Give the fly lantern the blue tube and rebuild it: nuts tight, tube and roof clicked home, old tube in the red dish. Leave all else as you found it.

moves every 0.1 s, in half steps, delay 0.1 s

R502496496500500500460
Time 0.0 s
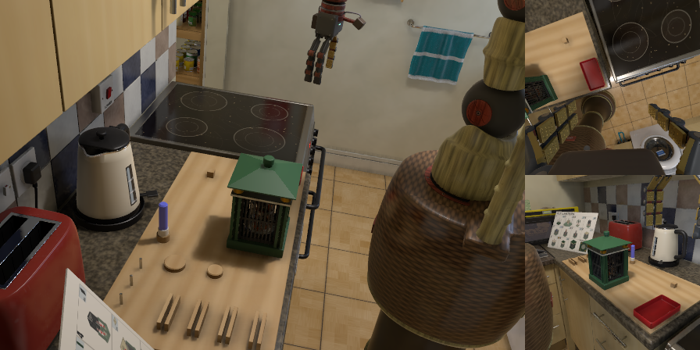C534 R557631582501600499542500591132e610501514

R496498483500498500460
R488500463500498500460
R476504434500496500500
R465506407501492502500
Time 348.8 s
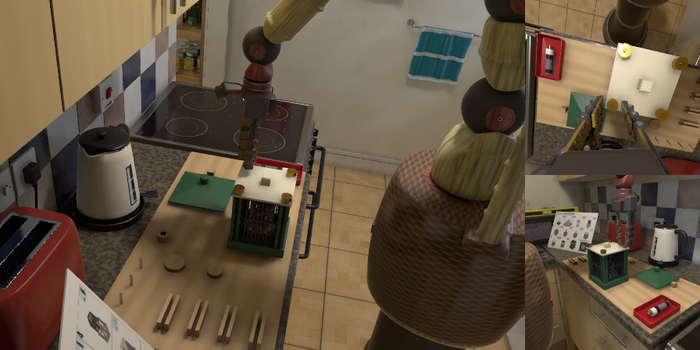C534 R511658508500600500515500401036e580511493

R524462472500408500500
R534478456500404500500
R542490447500402500500
R541494446500402500500
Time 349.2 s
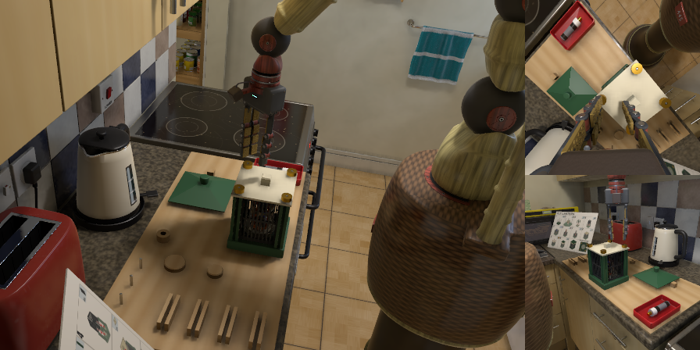C534 R516652501500600500572500431040e587507490

R542496447500402500500
R543500446500402500500
R543502446500400500500
R542504444500402500500
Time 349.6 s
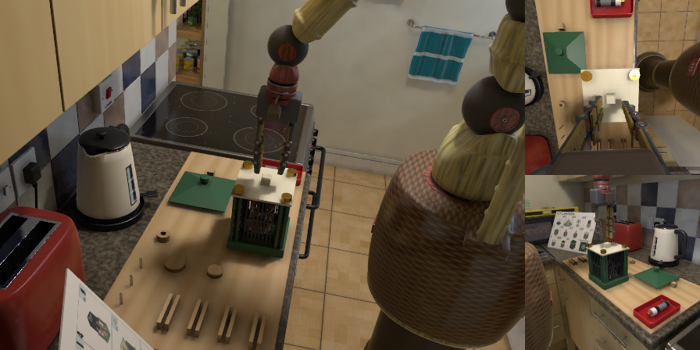C534 R524652489499600500600501495040e594504485

R540506448500406500500
R539506453500412497500
R529504463499432498500
R521502475499454498500
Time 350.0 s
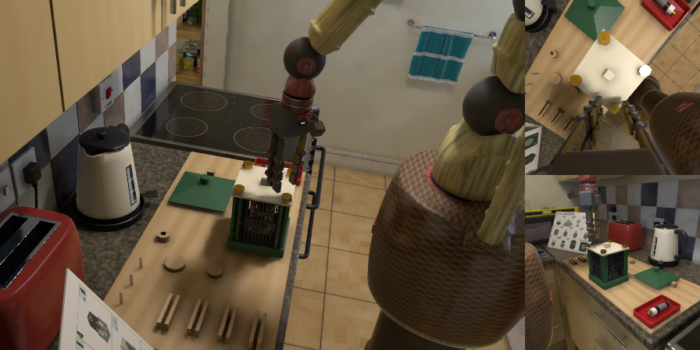C534 R532654478500600501582500558040e598503481

R512500490500476500500
R507498496
hold
hold
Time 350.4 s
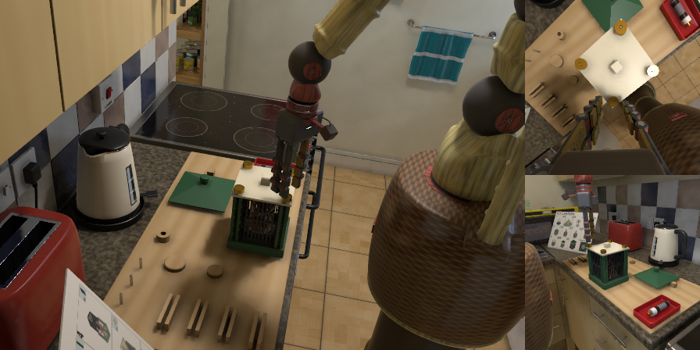C534 R533654476500600501572500570040e599503479

hold
R505508503
R508522504498500501500
R507530502
R504528502
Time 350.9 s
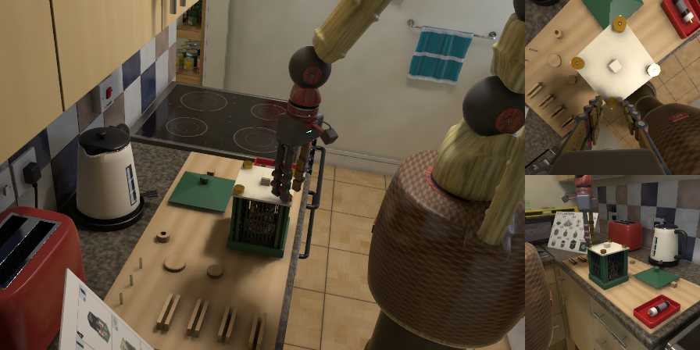C534 R534658476500600500572500569040e598504479

R501516502500500500500
hold
hold
R506496501500500500472
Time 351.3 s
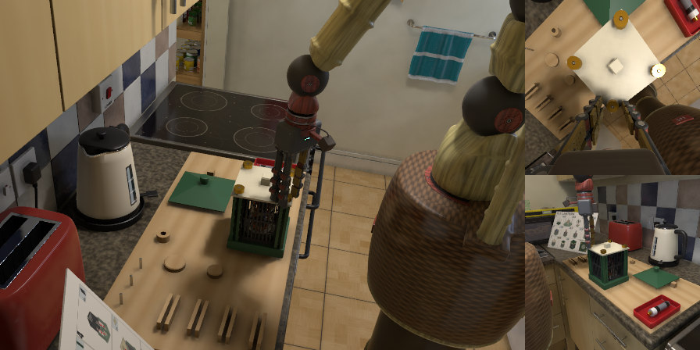C534 R534661476500600500572500569040e594506479

hold
hold
hold
hold
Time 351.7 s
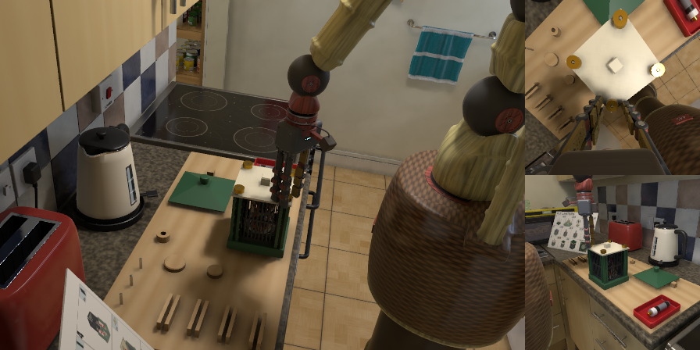C534 R534661476500600500572500569039e594506479

hold
hold
hold
hold
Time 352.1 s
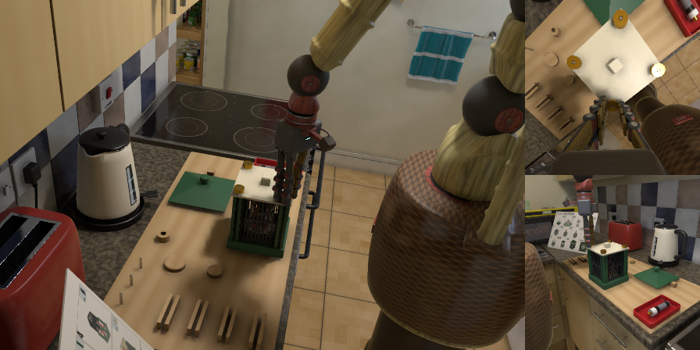C534 R534661476500600500572500569022e594506479

hold
hold
hold
hold
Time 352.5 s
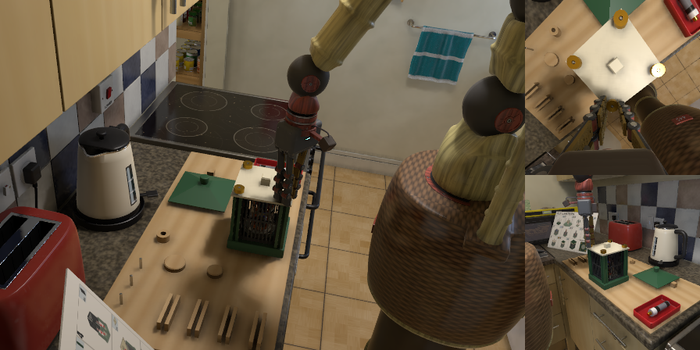C534 R534661476500600500572500569022e594506479

hold
R503496500500546500500
R503496500498592501500
R504496502498616501500
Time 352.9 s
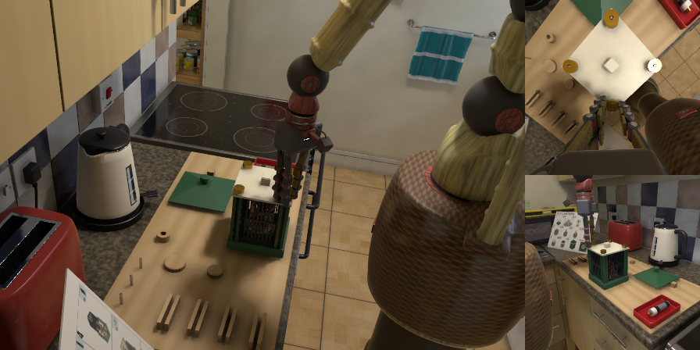C534 R534661476500600500584500554023e594506479

R503496503498620501500
R504496499497618500500
R504496502497618500500
R505498503500620500500
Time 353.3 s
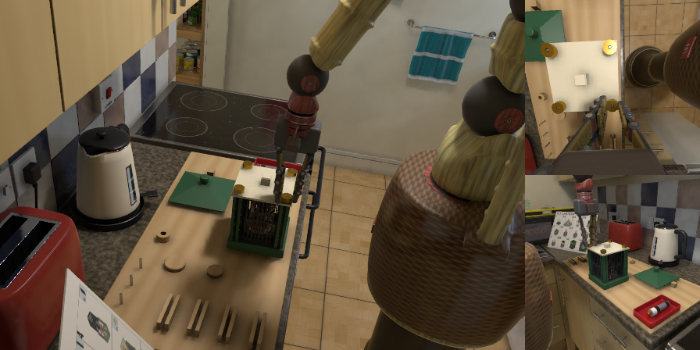C534 R534661476500600500597500475024e594505479

R507498502500620500500
R504498499500616500500
R506498501499610498500
R508498501499574498500
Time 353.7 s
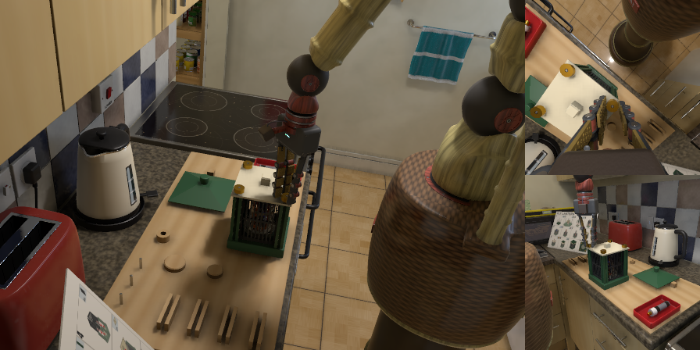C534 R534661476500600500547500412023e594505479

hold
R504496502500506500500
hold
R506496501500502500514
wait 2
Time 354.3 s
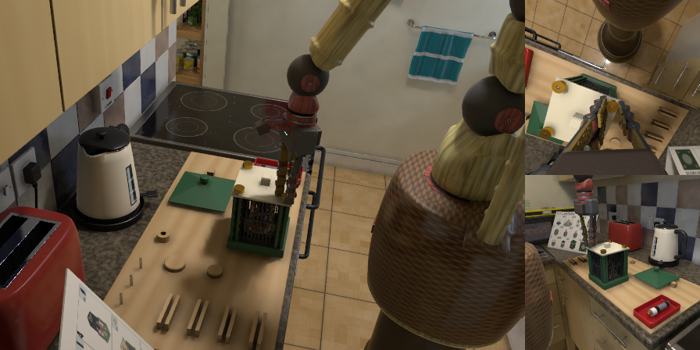C534 R534661476500600500526500404022e594505479

hold
hold
R501498502
hold
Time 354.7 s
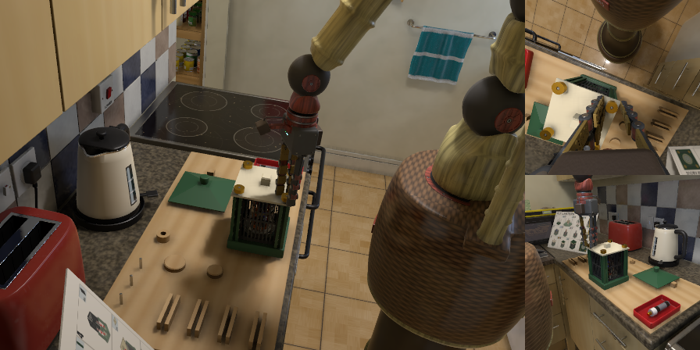C534 R534661476500600500526500403036e595505479

hold
hold
hold
hold
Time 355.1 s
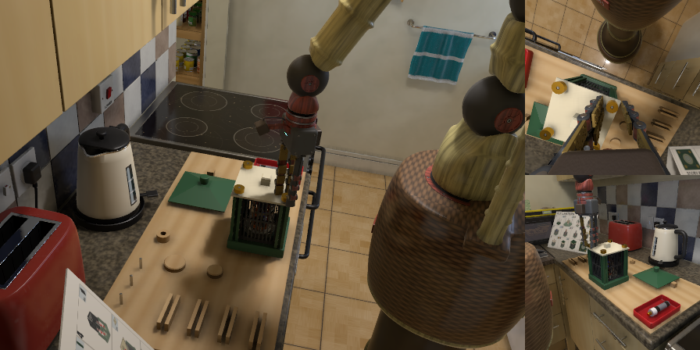C534 R534661476500600500526500403036e594506479

R504484502500482500504
R504470502500460500500
R505458509501434502500
R507454521501414502500
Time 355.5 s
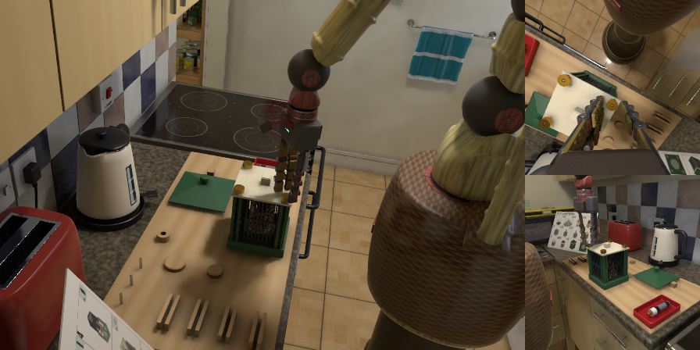C534 R534657476500600500544500410036e596504479

R509464542500402500500
R510480562500396500500
R513496572502394499500
R513500575503394500500
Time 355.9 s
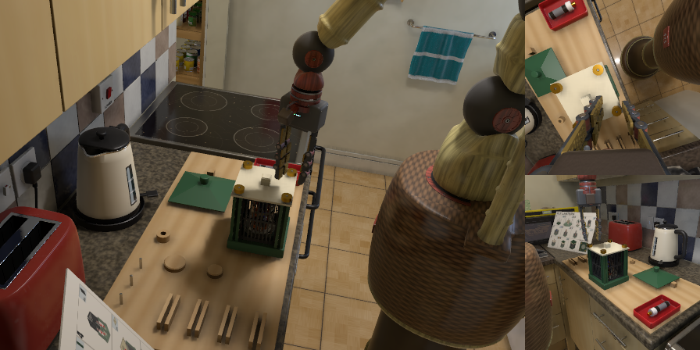C534 R535652486500600499592500460040e602501482

R515506571503396500500
R514506567503402500500
R512506552503422500500
R509504536503446500500
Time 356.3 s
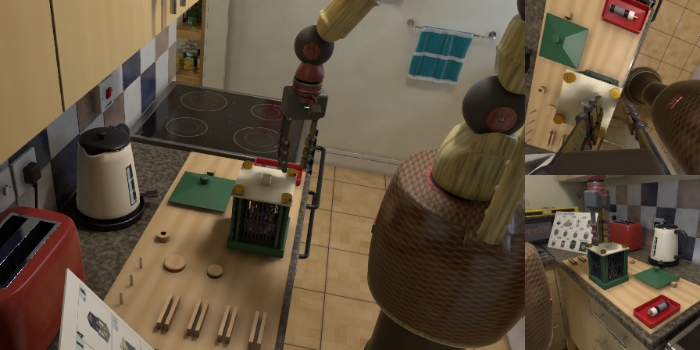C534 R537653500500600499595500530040e602502487

R507502518503472500500
hold
R503496500500498500500
hold
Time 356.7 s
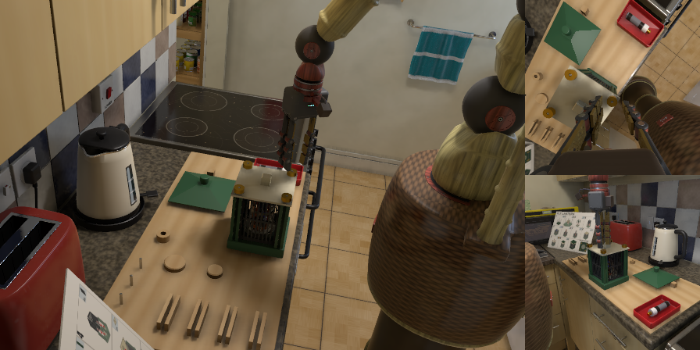C534 R538654503500600500588500547040e602502489

R503498503
hold
hold
R503496500
